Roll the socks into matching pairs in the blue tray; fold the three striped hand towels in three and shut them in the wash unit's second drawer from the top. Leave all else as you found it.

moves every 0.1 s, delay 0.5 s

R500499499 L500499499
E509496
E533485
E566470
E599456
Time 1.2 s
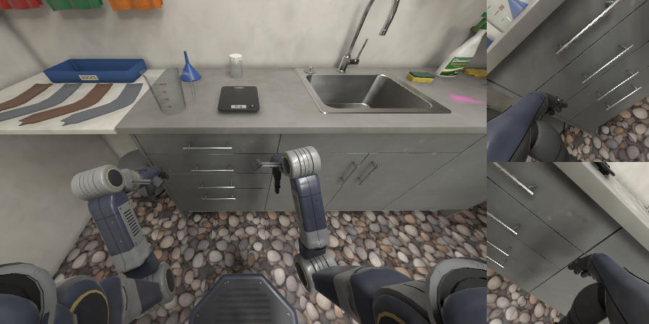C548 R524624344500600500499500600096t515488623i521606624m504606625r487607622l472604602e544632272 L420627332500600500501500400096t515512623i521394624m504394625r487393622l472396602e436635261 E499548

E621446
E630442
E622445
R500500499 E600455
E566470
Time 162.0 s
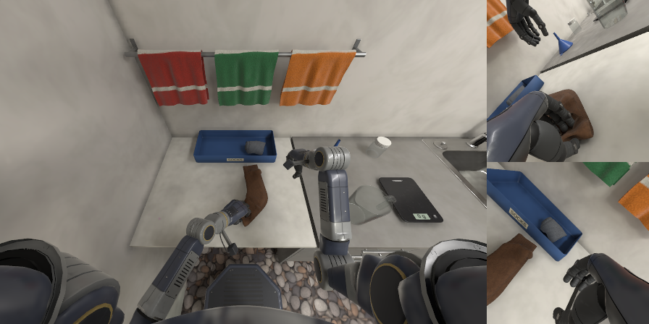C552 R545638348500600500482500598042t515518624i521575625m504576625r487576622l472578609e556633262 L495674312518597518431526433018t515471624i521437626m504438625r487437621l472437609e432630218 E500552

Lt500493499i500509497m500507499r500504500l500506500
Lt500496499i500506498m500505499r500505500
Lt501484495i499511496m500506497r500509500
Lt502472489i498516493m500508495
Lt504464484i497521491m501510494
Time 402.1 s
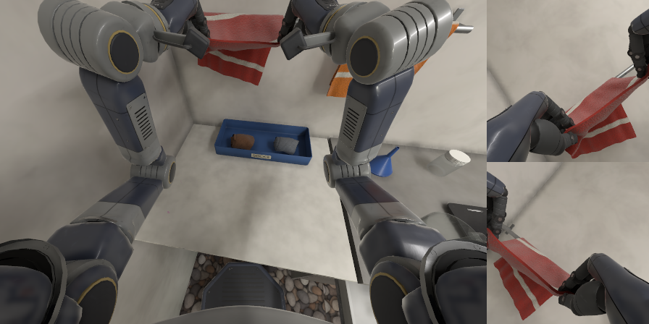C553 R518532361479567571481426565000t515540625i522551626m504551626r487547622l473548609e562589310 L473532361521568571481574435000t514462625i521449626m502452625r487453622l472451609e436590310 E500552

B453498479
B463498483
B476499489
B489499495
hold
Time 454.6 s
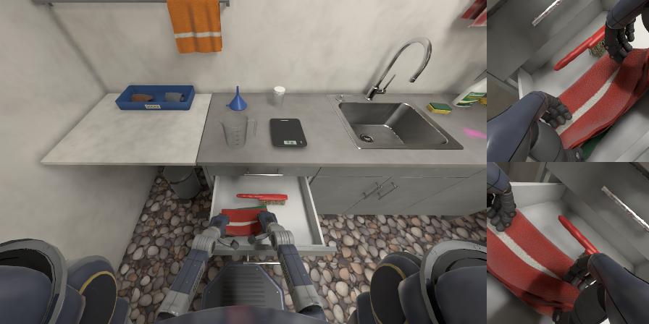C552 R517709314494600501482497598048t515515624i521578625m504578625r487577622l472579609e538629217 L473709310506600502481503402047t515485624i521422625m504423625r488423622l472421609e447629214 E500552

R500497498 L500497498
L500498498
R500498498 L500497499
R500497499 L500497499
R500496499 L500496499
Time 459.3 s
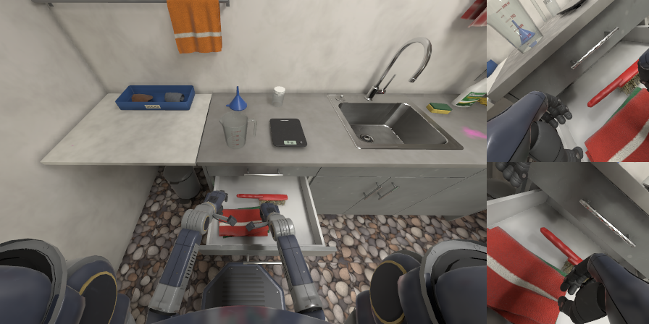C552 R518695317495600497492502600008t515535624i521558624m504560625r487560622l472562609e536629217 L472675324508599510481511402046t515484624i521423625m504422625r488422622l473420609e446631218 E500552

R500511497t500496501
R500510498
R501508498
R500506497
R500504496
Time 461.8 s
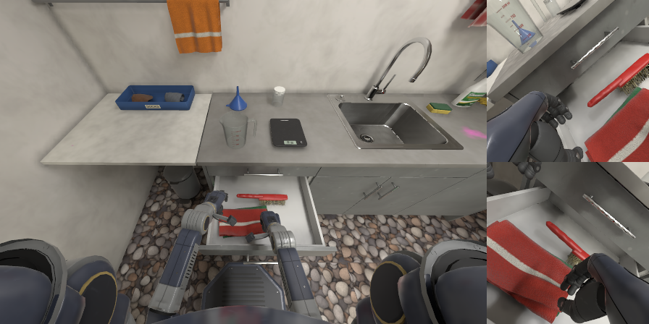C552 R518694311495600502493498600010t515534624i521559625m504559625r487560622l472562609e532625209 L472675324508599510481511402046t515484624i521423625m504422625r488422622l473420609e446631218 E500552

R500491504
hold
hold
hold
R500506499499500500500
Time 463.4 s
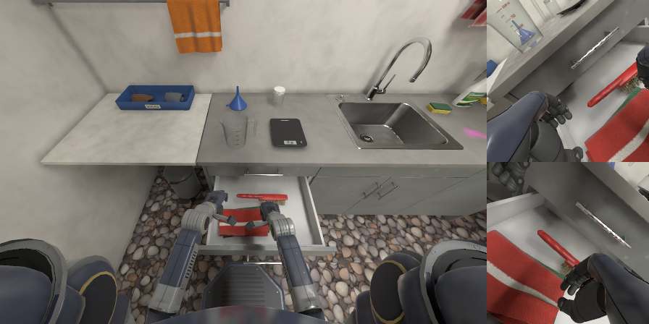C552 R518694318495600499493501600010t515534624i521559625m504559625r487560622l472562609e535630218 L472675324508599510481511402046t515484624i521423625m504422625r488422622l473420609e446631218 E500552

R500513498
R500511498
R500509498
R500508499
R500506498
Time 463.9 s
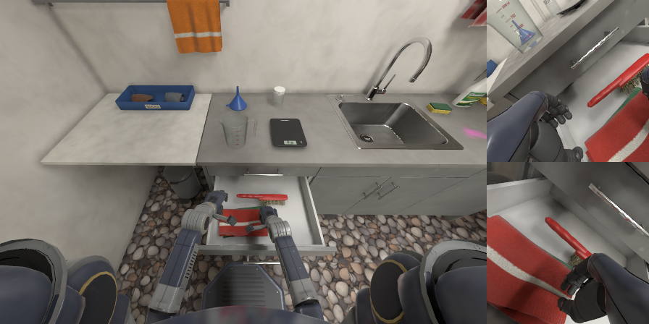C552 R518705317495600497493503600010t515534624i521559625m504559625r487560622l472562609e537631220 L472675324508599510481511402046t515484624i521423625m504422625r488422622l473420609e446631218 E500552

R500503498
R500502497
R500501497
R500500495
R500500494
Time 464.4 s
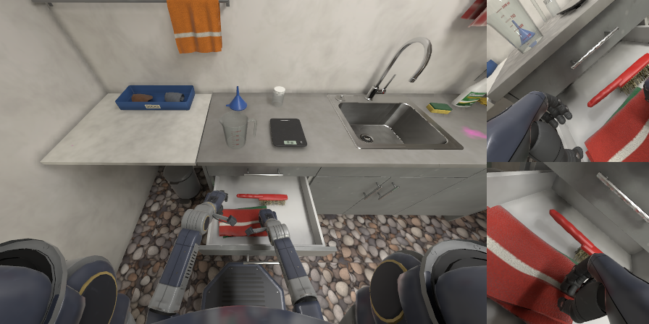C552 R518711317495600497493503600010t515534624i521559625m504559625r487560622l472562609e537631221 L472675324508599510481511402046t515484624i521423625m504422625r488422622l473420609e446631218 E500552

R500500493
R500500493
R500500492
R500500491
R500500491
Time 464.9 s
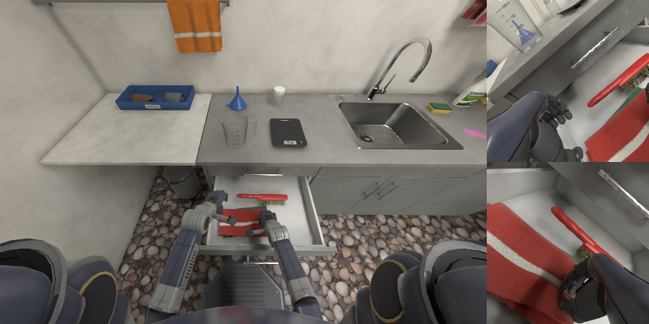C552 R518712315495600497493503600010t515534624i521560626m504559625r487560622l472562609e537631220 L472675324508599510481511402046t515484624i521423625m504422625r488422622l473420609e446631218 E500552

R500500492i500499500
R500500493
R500500495
R500500497
hold
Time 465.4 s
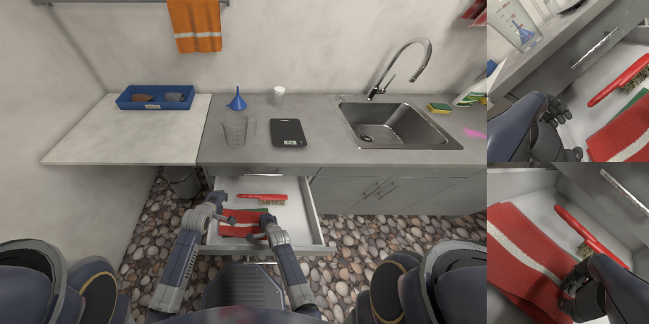C552 R518712311495600497493503600010t515534624i521560626m504559625r487560622l472562609e535629216 L472675324508599510481511402046t515484624i521423625m504422625r488422622l473420609e446631218 E500552

Ri500499499
hold
hold
R500500502
R500500504
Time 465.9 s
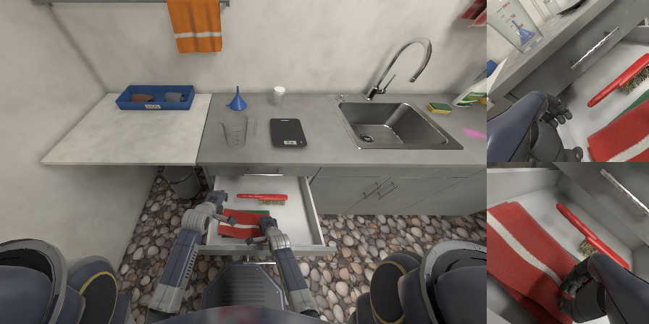C552 R518712309495600497493503600010t515534624i521559626m504559625r487560622l472562609e534628215 L472675324508599510481511402046t515484624i521423625m504422625r488422622l473420609e446631218 E500552

R500500506
R500499507i500501501
R500499508
R500500507
R500499505500500500500
R500498502
R500494501
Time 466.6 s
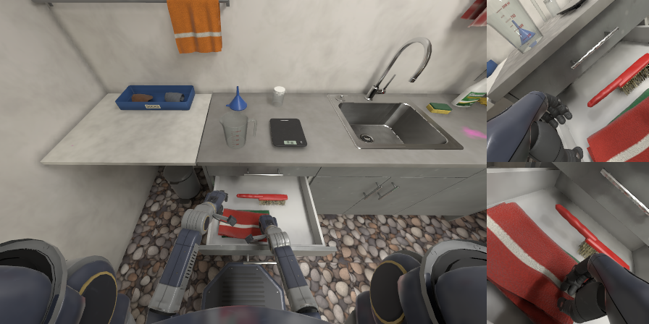C552 R518712311495600497493503600010t515534625i521559625m504559625r487560622l472562609e535629217 L472675324508599510481511402046t515484624i521423625m504422625r488422622l473420609e446631218 E500552

R500489500e495498497
R500485500
R500482500
R500480501502500500500
R501479502503500500500
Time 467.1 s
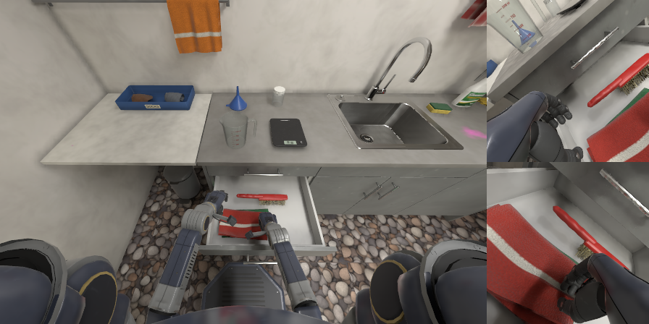C552 R518711314495600496493503600010t515534625i521560626m504559625r487560622l472562609e536630219 L472675324508599510481511402046t515484624i521423625m504422625r488422622l473420609e446631218 E500552

R501477504504500500500
R500474506504500500500
R500471508503500500500
R500469510503500501500
R500470510504501501500
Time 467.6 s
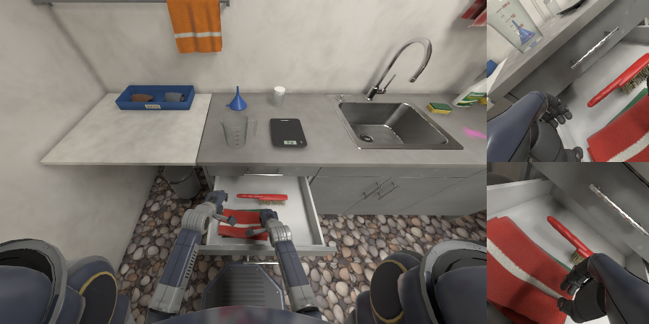C552 R518702315495600498493501600010t515534625i521560626m504559625r487560622l472562609e534629216 L472675324508599510481511402046t515484624i521423625m504422625r488422622l473420609e446631218 E500552

R500472510504500500500
R500476508502500500500
R500482506501500500500
R500491503501500500500
hold
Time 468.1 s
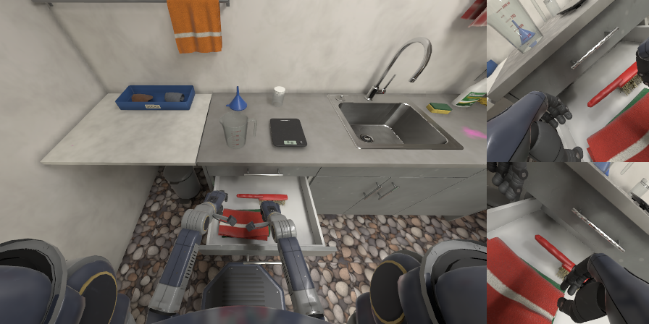C552 R518685320494600506494494600010t515534625i521560626m504559625r487560622l472562609e534628214 L472675324508599510481511402046t515484624i521423625m504422625r488422622l473420609e446631218 E500552

hold
R502489502503500500500t500496500i500504500m500504500r500504500l500504500 L501490501503500500500t500504500i500495500m500496500r500495500l500496500
R504477505506499500500t500488500i500512500m500512500r500509500l500509500 L502480504506500500500t500513500i500487500m500487500r500487500l500488499
R505466508510498500500t500480500i500519500m500515500r500514500l500518500 L504470507509500500500t500521500i500481500m500481500r500479500l500482496
R506459510512497500500t500475500i500523500m500524500r500519501l498524500 L506463509512500499500t500521499i500478499m500478500r500477499l500482493
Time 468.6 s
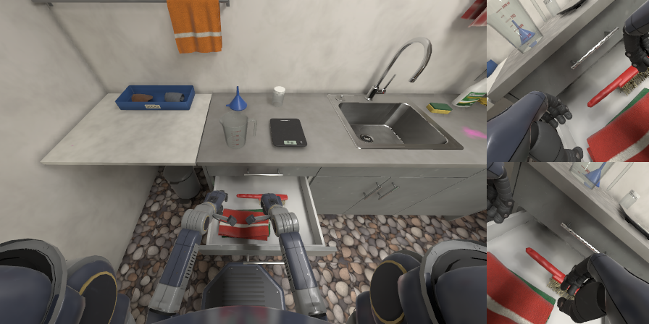C552 R518678323494599509494491599010t515534625i521560626m504559625r487560622l472562609e535629216 L472675324508599510481511402046t515484624i521423625m504422625r488422622l473420609e446631218 E500552

R508454512514497500500t500474499i500526499m500527500r500524501l499524497 L507458511513500499500t500515499m500484500r500485499l500490495
R508453514515497499500t501478500i500526499m500523501r500526501l500520494 L506457513514500499500t500508499l499495497
R508455515516497499500t501485500m500519500r500521499l502511495 L506458514515500499500
R508458516516498500500t500490499r500514498 L506461514515500499500
R508461516516499501500l500505497e501502504 L506464515515501498500
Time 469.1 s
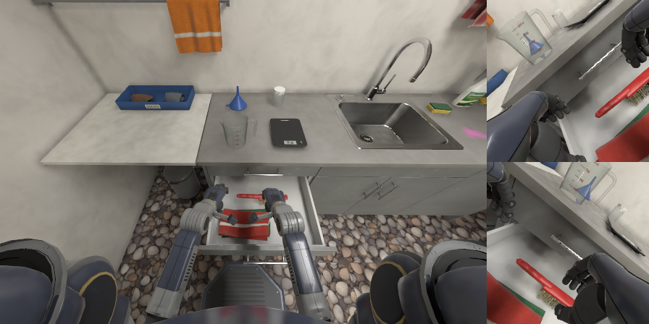C552 R520666326494598519492480598039t515519625i521575626m504573625r487571622l472576610e535628214 L473665327508598521481522404079t515500625i521406625m504407626r488405622l472404607e446630217 E500552

R507464516517501501500l500503498 L506465516516502496500
R507467516518502502500 L505467517517502495500
R506471515516502502500 L504471516516502495500
R504483509510502501500 L503483509510502497500
R501494503 L501494503
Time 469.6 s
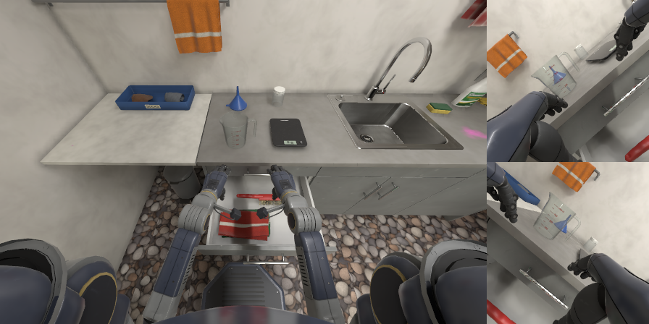C552 R524640337492587549487451586096t515490624i521603625m504605626r487605622l472601604e538629215 L477640337511587548482550415096t515511623i521395624m504394626r487394621l472400604e444631219 E500552

R500499499 L500499500501500500500
hold
hold
R502495504504500500500 L501495502503500499500
R503490509507501501500 L502490506507501498500
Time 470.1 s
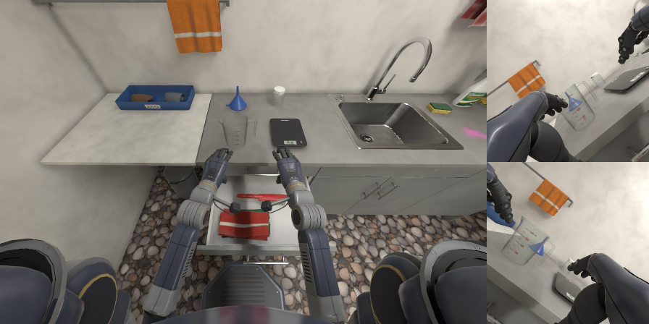C552 R527627344493574567491433573096t515489623i521603625m504605625r487606621l473600604e539630217 L479628344518574565483567428096t515511623i521395624m504394626r487394621l472400604e443632221 E500552

R504484514510501501500 L503484510510501497500
R506480519513501501500 L504481513513502497500
R507477522516502501500 L505478516515503496500
R507476523517502502500 L506477517516503495500
R507475524517502502500 L506476518517502495500
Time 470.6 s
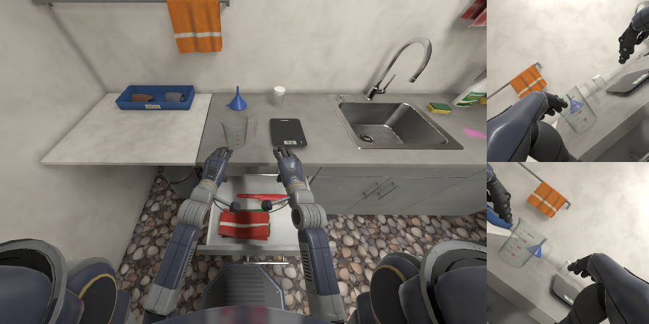C552 R527626346493571570491430571096t515489623i521603625m504605625r487606621l473600604e539630217 L480626345518571568483570431096t515511623i521395624m504394626r487394621l472400604e444632222 E500552

R508475524517502501500 L506476518517502496500
R509475524517501501500 L506476517517501496500
R508475524517500502500 L507476517517499495500
R507475524518499502500 L506476518516497495500
R508475524518499501500 L506476518516497496500
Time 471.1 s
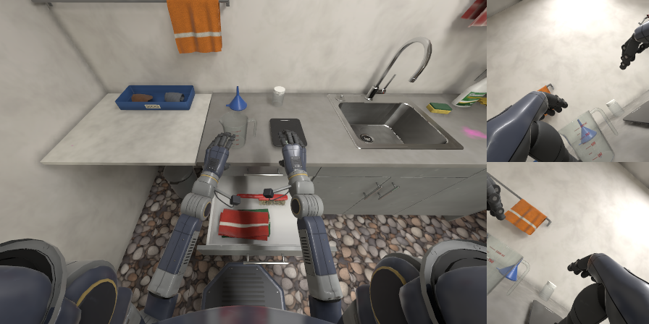C552 R531613358493550586495413550096t515489623i521603625m504605625r487606621l473600604e543633226 L483614355526550583487587452096t515511623i521395624m504394626r487394621l472400604e441634229 E500552

R508475525517500501500 L507476517517498496500
R508475525517500502500 L506476518517498496500
R508475525517499502500 L507476518516498495500
R508475525516499502500 L507477518516498495500
R507477523515499501500 L506478517515498496500
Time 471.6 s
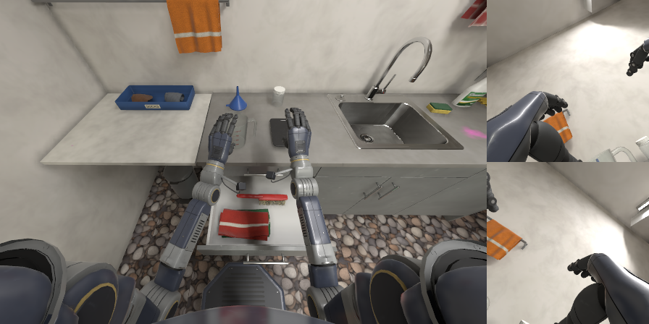C552 R535599372493519598498402519096t515489623i521603625m504605625r487606621l473600604e548636242 L486600365528519594495598482096t515511623i521395624m504394626r488394621l472400604e441636242 E500552

R506480520514500501500 L505480515513498497500
R505484515511500501500 L504485511510498497500
R503488510508500501500 L502489507508499498500
R501493505 L501493503
R500497500501500500500
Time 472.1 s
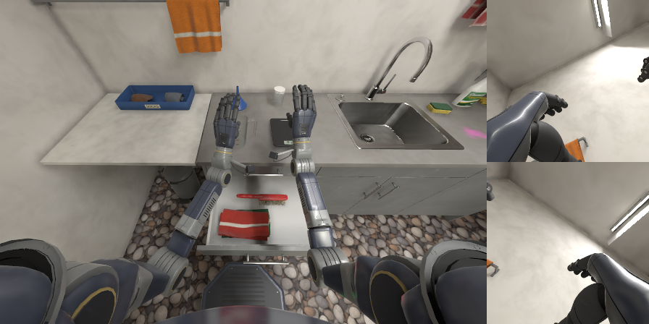C552 R539584387492487599501401487096t515489623i521603625m504605625r487606621l473600604e553633263 L490586376524487596503599513096t515511623i521395624m504394626r488394621l472400604e442634261 E500552

hold
hold
R499499499
hold
hold
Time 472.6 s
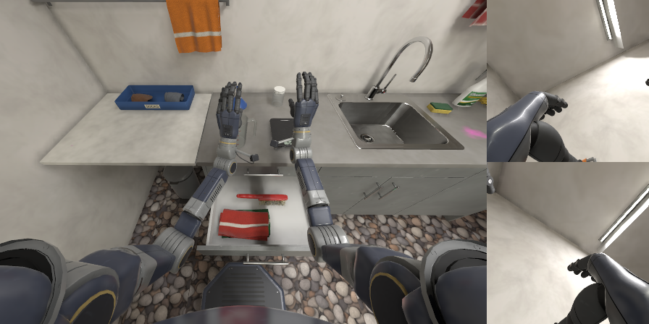C552 R541577393492472596503404473096t515489623i521603625m504605625r487606621l473600604e554628276 L491580380521472594506596527096t515511623i521395624m504394626r488394621l472400604e445630273 E500552

R499499499
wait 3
B500502500
B500508500
B501516500
B501525500
R494498499 B502533500
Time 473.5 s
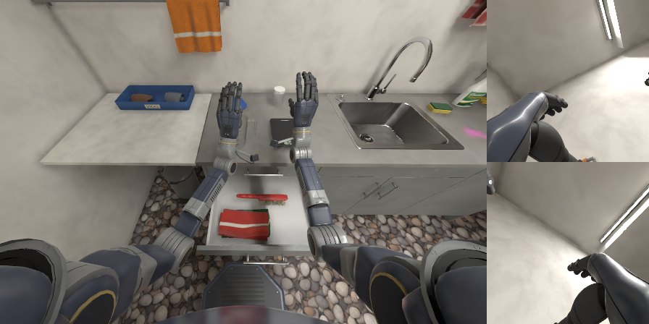C552 R541577393492472596503404473096t515489623i521603625m504605625r487606621l473600604e554628277 L491580381522473594506596527096t515511623i521395624m504394626r488394621l472400604e445630273 E500552

B502541499
B502548499
B502554499
B503558500
B503562500
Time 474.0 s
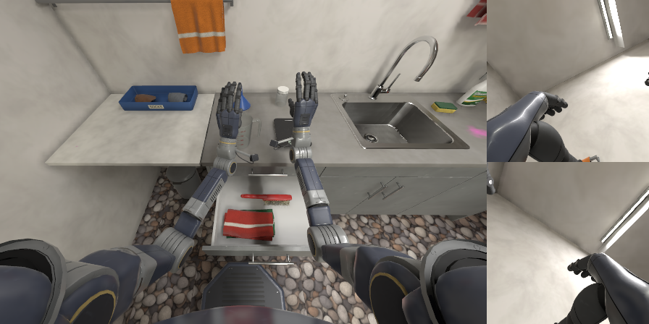C552 R541578393492473596503404473096t515489623i521603625m504605625r487606621l473600604e555628277 L491580381522473594506596527096t515511623i521395624m504394626r488394621l472400604e445630273 E500552

B503566500
B503569499
B504569499
B504569500
B503568500
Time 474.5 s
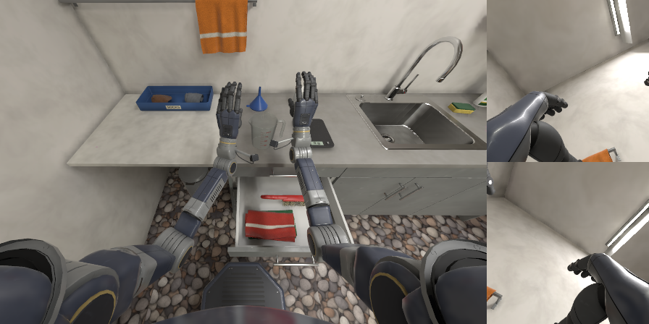C552 R541577393492472596503404473096t515489623i521603625m504605625r487606621l473600604e554628277 L491580381521473594506596527096t515511623i521395624m504394626r488394621l472400604e444630273 E500552

B503566499
B503563499
B502559500
B502554500
B503548499
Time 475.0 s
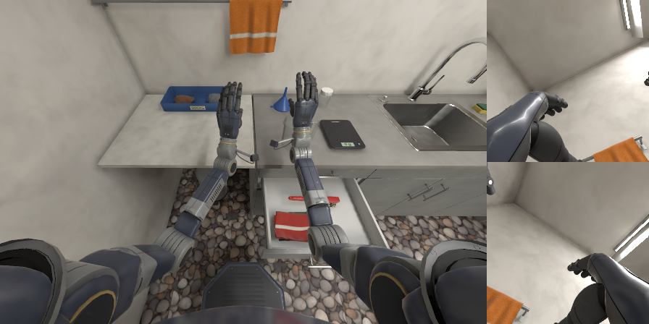C552 R541577393492472596503404473096t515489623i521603625m504605625r487606621l473600604e558628276 L491580381522473594506596527096t515511623i521395624m504394626r488394621l472400604e449630273 E500552

B502541499
B501533500
B501525500
B501517500
B501509500
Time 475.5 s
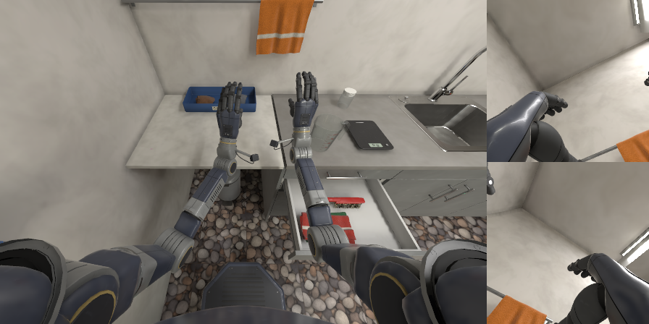C552 R541577393492472596502404473096t515489623i521603625m504605625r487606621l473600604e558628277 L492580381522473594506596527096t515511623i521395624m504394626r488394621l472400604e448630273 E500552

B502503499
B507501497
B514502495
B521504492
B528506490
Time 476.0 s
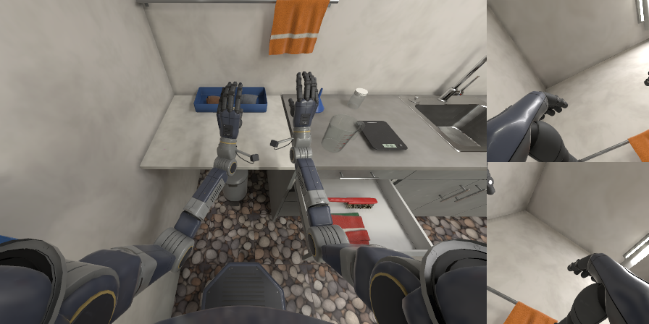C552 R542577393492472596502404473096t515489623i521603625m504605625r487606621l473600604e556628277 L492580380522473594506596527096t515511623i521395624m504394626r488394621l472400604e446630273 E500552

B534507488
B539508485
B544508483
B548509482
B551509481
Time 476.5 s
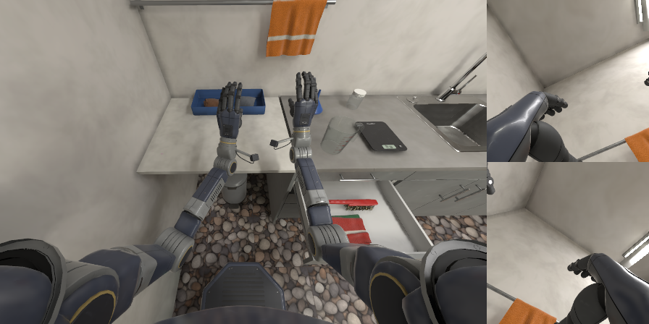C552 R541577394492472596503404473096t515489623i521603625m504605625r487606621l473600604e554628278 L491580381522473594506596527096t515511623i521395624m504394626r488394621l472400604e445630274 E500552

B554510480
B556510479
B557510479
B556510479
B555510479
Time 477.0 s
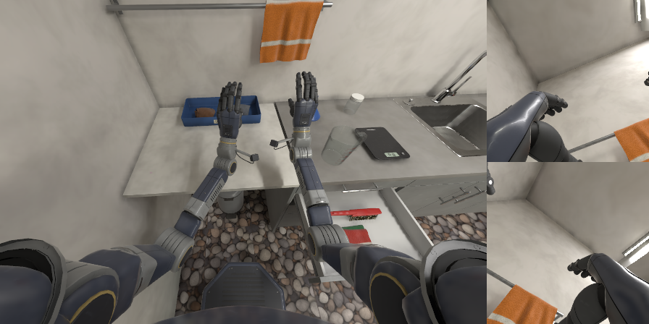C552 R541577393492472596503404473096t515489623i521603625m504605625r487606621l473600604e554628275 L491580381522473594506596527096t515511623i521395624m504394626r488394621l472400604e445630271 E500552

B554510480
B551510481
B547509483
B543508484
B538507486
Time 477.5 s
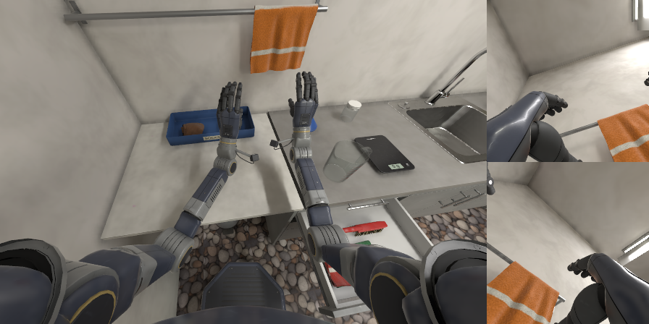C553 R541577393492473596503404473096t515489623i521603625m504605625r487606621l473600604e554628274 L491580380522473594506596527096t515511623i521395624m504394626r488394621l472400604e445630269 E500552

B532506488
B526505490
B519504492
B512503495
B506501498
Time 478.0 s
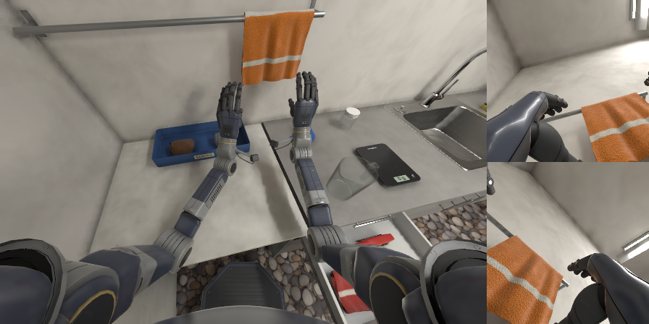C553 R541577393492473596503404473096t515489623i521603625m504605625r487606621l473600604e554628276 L491580380522473594506596527096t515511623i521395624m504394626r488394621l472400604e445630272 E500552

hold
hold
hold
hold
hold
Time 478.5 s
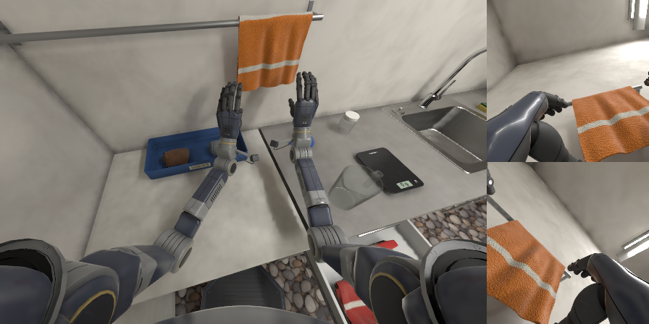C553 R541577392492472596503404473096t515489623i521603625m504605625r487606621l473600604e554628276 L491580380522473594506596527096t515511623i521395624m504394626r488394621l472400604e445630272 E500552

hold
hold
hold
R499499503501500500500 L500498503501500500500
R498498508502500500500 L499497509502500500500
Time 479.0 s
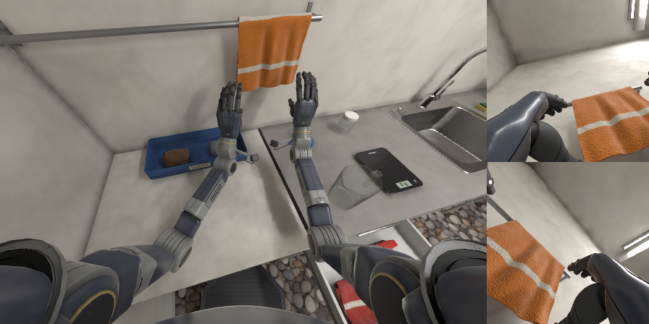C552 R541577393492472596503404473096t515489623i521603625m504605625r487606621l473600604e554628277 L491580381522473594506596527096t515511623i521395624m504394626r488394621l472400604e445630273 E500552

R497498512503500500500 L500497515502500499500
R497498515503500500500 L500496518503500499500
R497497516503500500500 L501495518504500499500
R497496515503500500500 L501495517503500499500
R497496514502500500500 L502495515502500500500
R498495513 L502494514
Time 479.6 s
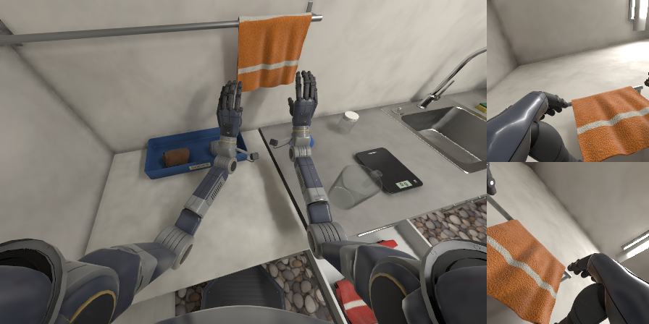C552 R541577395492471595503404471096t515489623i521603625m504605625r487606621l473600604e554627279 L491579383522471593506596528096t515511623i521395624m504394626r488394621l472400604e445629276 E500552

R499495512 L503495512500500500500
R499495511 L503495510
R499496509 L502496509
R499496508 L501496508
R499496506 L501497506
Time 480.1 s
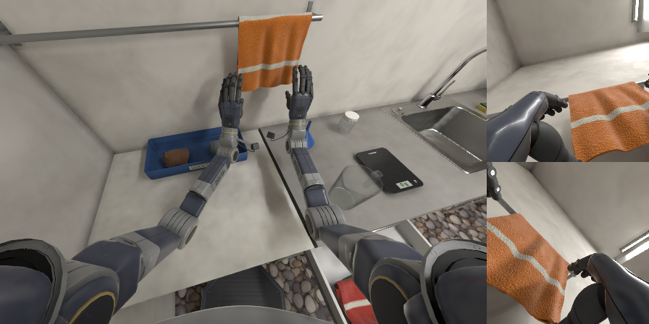C552 R539576404492466594503406466096t515489623i521603625m504605625r487606621l473600604e553620289 L492577392521466592508594533096t515511623i521395624m504394626r488394621l472400604e448623286 E500552

R499497504 L501497504
R499498503 L500498502
R499498501 L500498501
hold
hold
